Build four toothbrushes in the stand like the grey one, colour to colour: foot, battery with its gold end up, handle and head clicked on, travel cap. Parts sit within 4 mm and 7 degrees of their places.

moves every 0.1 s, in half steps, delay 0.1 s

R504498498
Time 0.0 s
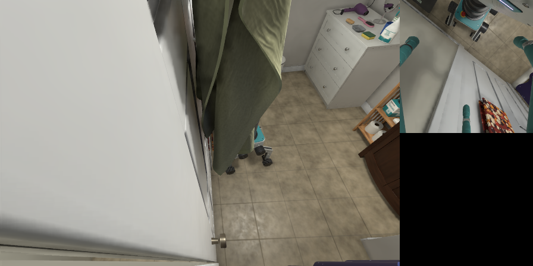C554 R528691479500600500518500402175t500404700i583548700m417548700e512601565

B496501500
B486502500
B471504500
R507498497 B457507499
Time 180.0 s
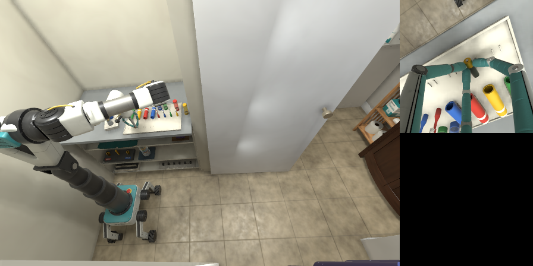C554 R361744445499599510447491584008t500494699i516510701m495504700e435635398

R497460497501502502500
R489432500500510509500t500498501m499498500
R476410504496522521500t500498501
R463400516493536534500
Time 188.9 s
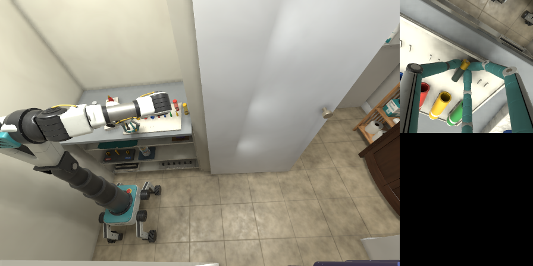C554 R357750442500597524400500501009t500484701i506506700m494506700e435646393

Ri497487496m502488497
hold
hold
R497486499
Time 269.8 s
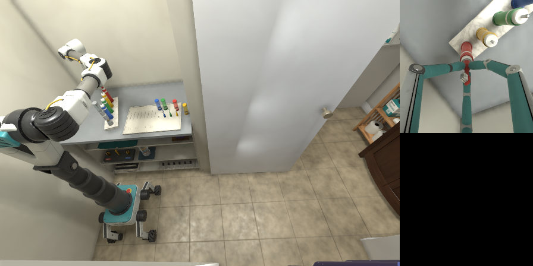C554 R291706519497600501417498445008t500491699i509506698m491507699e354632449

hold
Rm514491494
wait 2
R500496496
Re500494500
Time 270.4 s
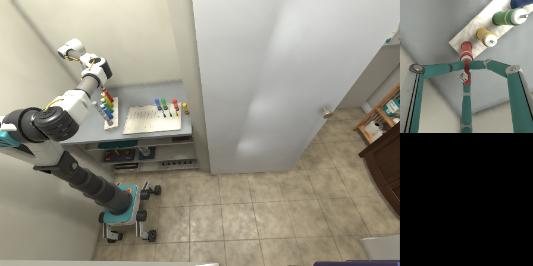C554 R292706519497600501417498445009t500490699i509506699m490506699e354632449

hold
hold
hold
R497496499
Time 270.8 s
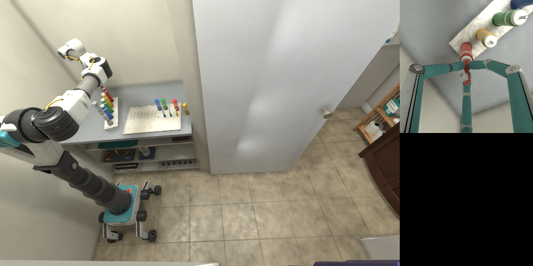C554 R292706519497600501417498445009t500490699i509506699m490506699e355631449

R497498499
R497504497
R497512497
R498512496
hold
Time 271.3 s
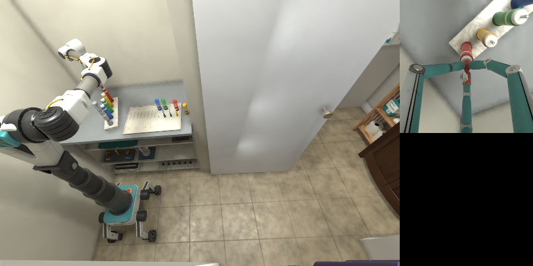C554 R292707519497600501417498445009t500490699i509506699m490506699e355632449

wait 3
Rt500505498i493496497m507496497
Rt500501500i500500501m500500501
Rt500499500i501500500m499500500
Rt500498500i501501500m499501500
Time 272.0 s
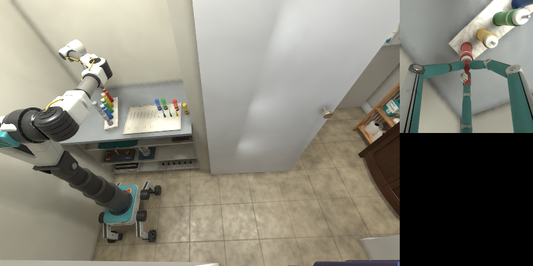C554 R292707519497600501417498445011t500489699i510507699m489507700e355632449

Ri502501499m499501499
Rt500497500i502501500m498501500
Rt500492500i507504500m494503500
Ri505503500
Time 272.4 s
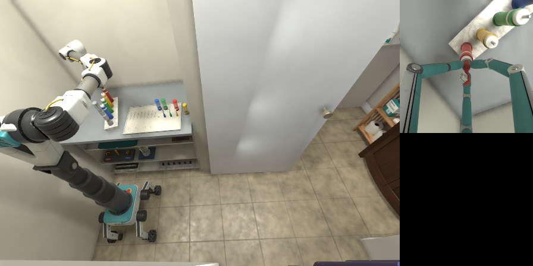C554 R292708519497600501417498445016t500486699i512508699m487508699e355632449

Ri504502500
Rm498500500
Ri501500501
Rt500499500
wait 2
R498464496
R498430496
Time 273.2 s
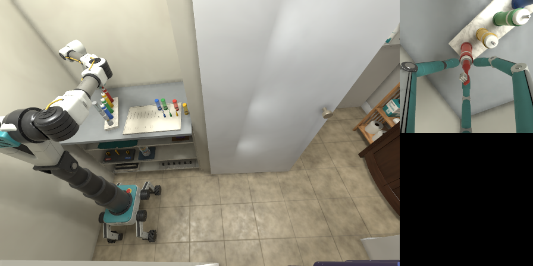C554 R292708519497600501417498445029t500479699i518511700m482510699e355632449

R507400495
R519392489e519446503
R552404479499500498500
R582418468498500496500
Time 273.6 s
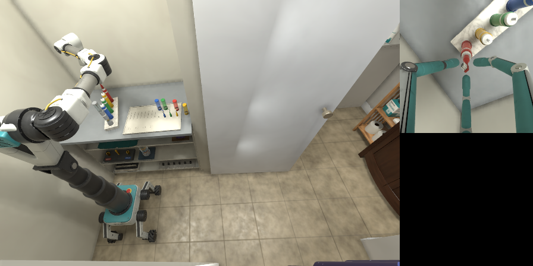C554 R294693518497600501417498445029t500479699i518511700m482510699e359624449

R611442460
R626464453496502495500
R632482453496502495500
R632496453496502495500
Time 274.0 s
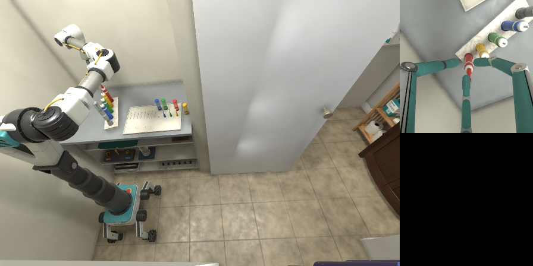C554 R309684513499600501417500445029t500479699i518511700m482510699e373621447

R629506452496502495500
R629514452495502493500e608500452
R629520452495502493500e604500448
R629524452495502493500e598502444
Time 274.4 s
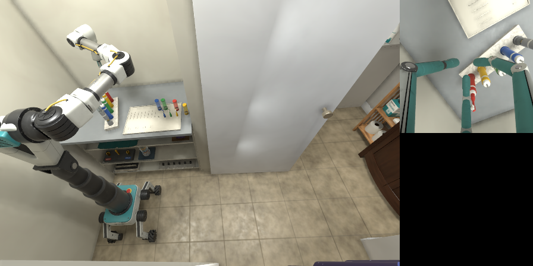C554 R334685505502600499416501446029t500479699i518511700m482510699e397622437

R629528452495502493500e592510442
R628530452497502493500
R626536453497500493500
R626538453497502493500
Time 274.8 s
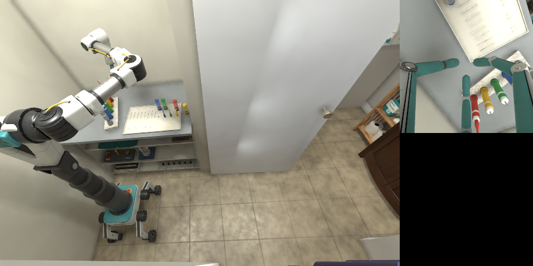C554 R356690497505600497415503447029t500479699i518511700m482510699e412624427

R626540453495502493500
R625542456
R625544456498502495500e564512428
R622548455497500493500
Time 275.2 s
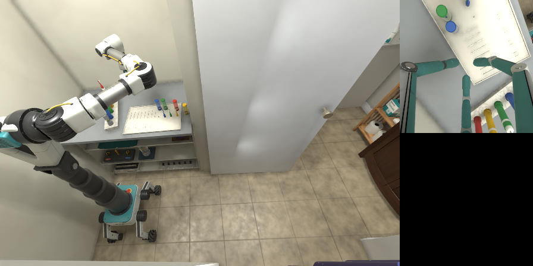C554 R375696491508600495415504448029t500479699i518511700m482510699e421626419

R622550455497502493500
R619554454
R620556456498502495500
R620558456
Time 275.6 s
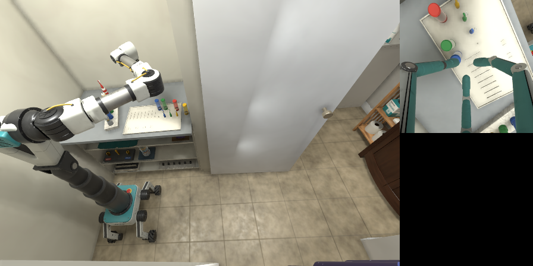C554 R398706482511599493415506448029t500479699i518511700m482510699e432629404

R618562456498500495500
R615566458
R609574460498500496500
R599576463
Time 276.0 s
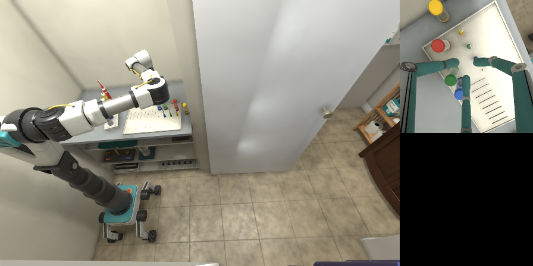C554 R418717475513599491415507448029t500479699i518511700m482510699e437631394

R575572471501502497500
R548560479e507508482
R524538489
hold
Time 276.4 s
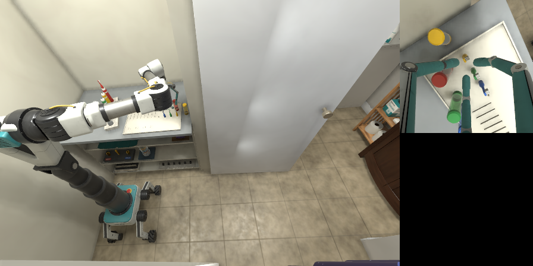C554 R431729471514599491414508449029t500479699i518511700m482510699e439633390

hold
hold
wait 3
R495498498
hold
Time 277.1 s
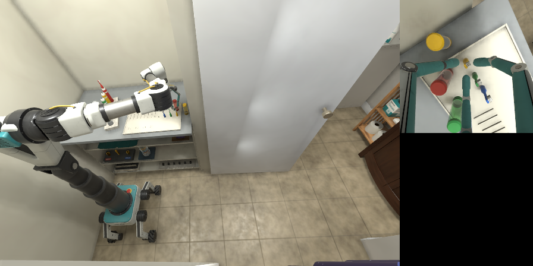C554 R431730471515599491414508449029t500479699i518511700m482510699e439633390

hold
hold
hold
R497518499
R498542501
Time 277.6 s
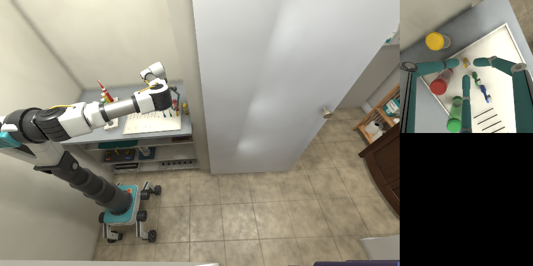C554 R431731471515599492414508449029t500479699i518511700m482510699e439633390

R500564500
R500570500
R499562498
R497550499
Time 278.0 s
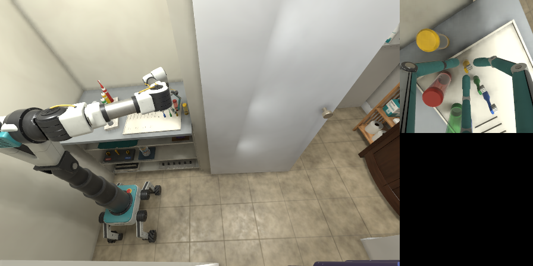C554 R431742471515599491414508449029t500479699i518511700m482510699e437637393

R497530497
hold
hold
hold
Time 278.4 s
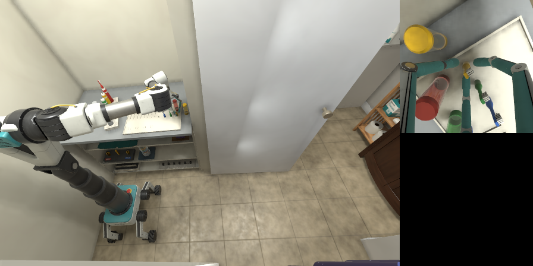C554 R431746471515599491414508449029t500479699i518511700m482510699e437639393

hold
Rt500502500i497498500m502499500
Rt500504500i495497500m504498500
R499496498m504498500
Rt500504500i495497500m504498500
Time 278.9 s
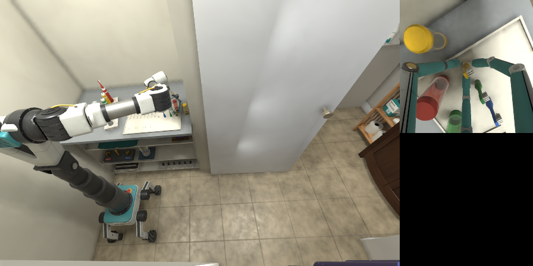C554 R431746471515599491414508449021t500482699i514508700m485508699e437639393

Rt500504500i495497500m504498500
Rt500504500i495497500m504498500
Rt500504500i495497500m504498500
Rt500504501i499500500m501500500
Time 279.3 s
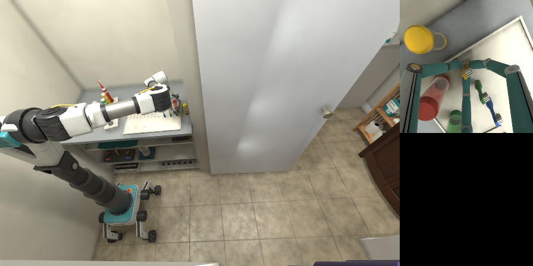C554 R431746471515599491414508449012t500487699i509505700m489507700e437639393

Rt500499500i498499499m501499499
Rt500505498i490494496m509495497
Rt500511495i482489492m517490493
Rt500516494i478487490m521488491
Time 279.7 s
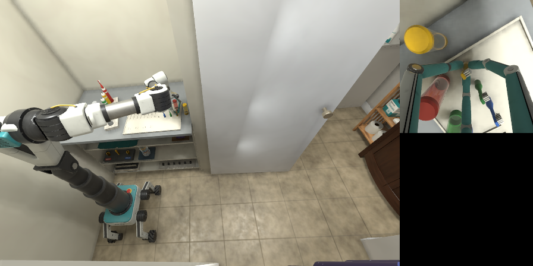C554 R431746471515599491414508449009t500488699i508504700m490506699e437639393

Ri478488490
hold
Ri479489490
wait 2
R497468499502498499500
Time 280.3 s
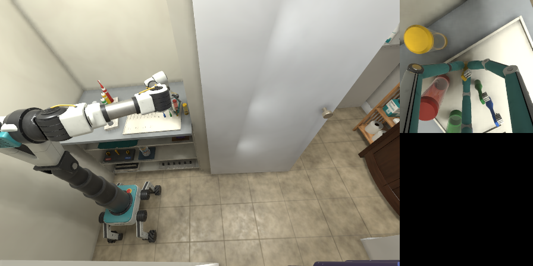C554 R431746471515599491414508449008t500489698i508504699m491506699e437639393

R493438499500494500500
R477404503500484500500
R456388504499474503500e508464494
R429388512500464504500
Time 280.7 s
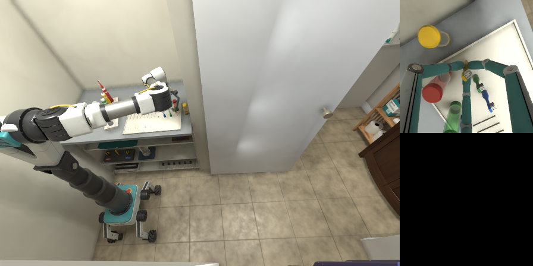C554 R429734472515599493418508443008t500489698i508504699m491506699e438635391

R409396516500458504500
R394408518498454505500m519487491
R385418522498450505500
R380426525498448505500
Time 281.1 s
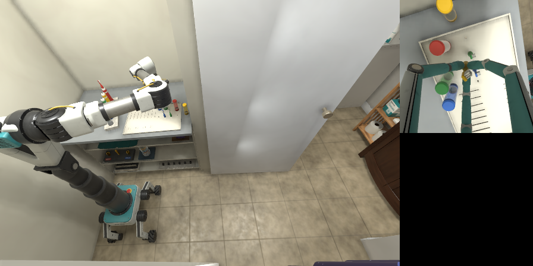C554 R415720475514599496432506427008t500489698i508504699m490506699e438631393

R375432525500446504500
R373438524500444504500e474486549
R373442524502442504500e468482556
R371448524502440504500
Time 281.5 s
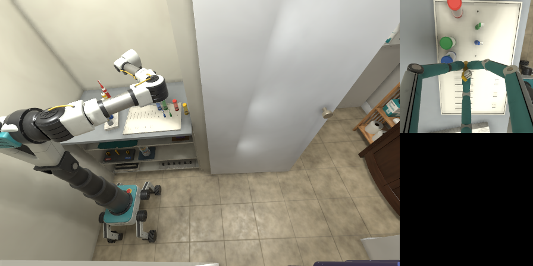C554 R392708481512599500462505408008t500489698i508504699m490506699e433629403

R369452525501438502500
R367454526501438502500
R367456526501438502500
R365460527503438501500
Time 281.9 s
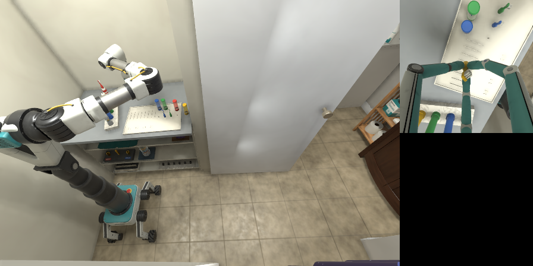C554 R373701485510599504492505400008t500489698i508504699m490506699e427627411

R365462527503440501500
R365464527504440500500e431488567
R365468527504442498500e428486565
R365472527504444498500
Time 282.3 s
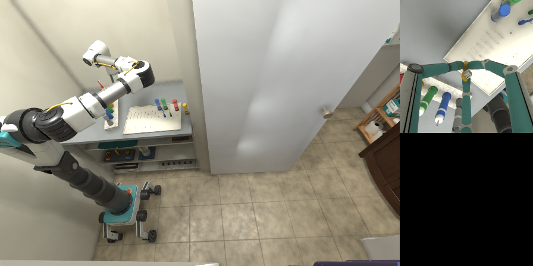C554 R351695490508599509526507404008t500489698i508504699m490506699e417626423

R363474526504446498500
R363478526505450498500
R362480528505452498500e406488559
R362486528505456496500
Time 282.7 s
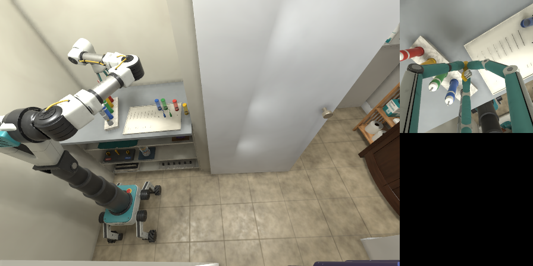C554 R326691496506599513557508418008t500489698i508504699m490506699e399623436

R362492528505460496500
R363502528504470498500
R371512524502482499500
R401528518i479490491
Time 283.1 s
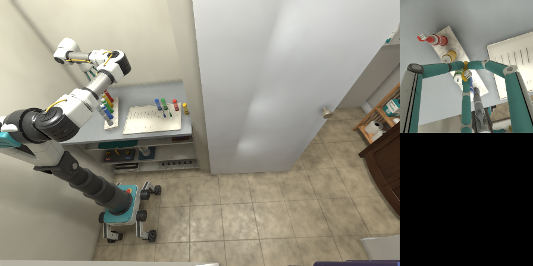C554 R306691501505599516571508430008t500489698i508504699m490505699e385622443

R435538511502496499500
R469532505503498501500
hold
hold
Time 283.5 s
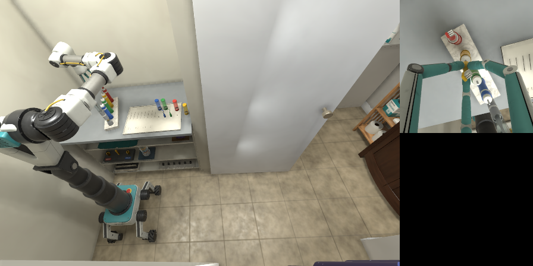C554 R296697503504599516573508432008t500489698i507504699m490505699e373626447

hold
R498498496
hold
R497502497500506500500
R499508498499516503500
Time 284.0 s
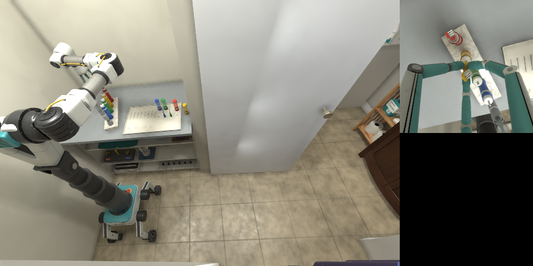C554 R296697503504599517573509432008t500489698i507504699m490505699e373626447

R499514498499522503500
R499520498499522503500
R499522498499516503500
R498522496e498506501
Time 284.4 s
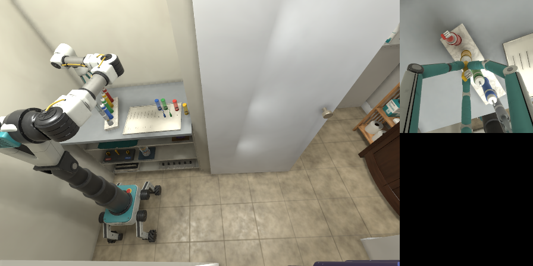C554 R296699503504599515566509425008t500489698i507504699m490505699e373628447

R499520498e500506500
R499518498
R497514499
R497510497
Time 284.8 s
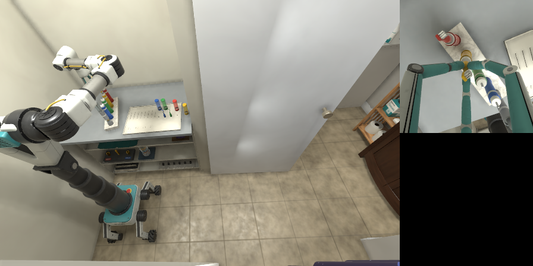C554 R296703503504599515563509422008t500489698i507504699m490505699e373629447

hold
hold
R498500496
hold
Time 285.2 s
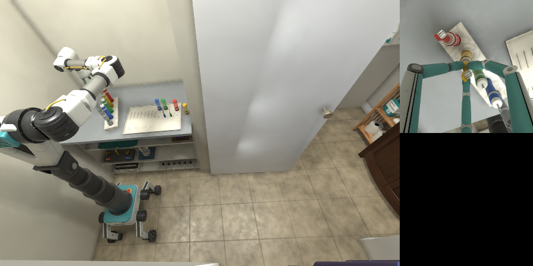C554 R296704503504599515563509423008t500489698i507504699m490505699e373629447

R499500498
R499510498
R499520498
R498526496
R498528496
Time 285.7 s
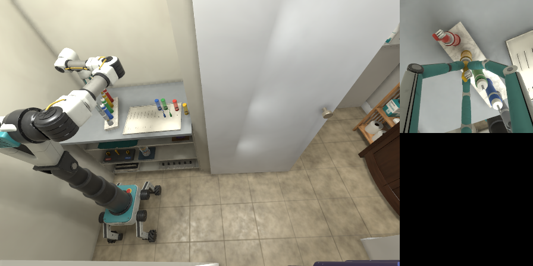C554 R296706503504599515563509423008t500489698i507504699m490505699e373631446

R498530496
R498530496
R500530496i479488490m520489491
hold
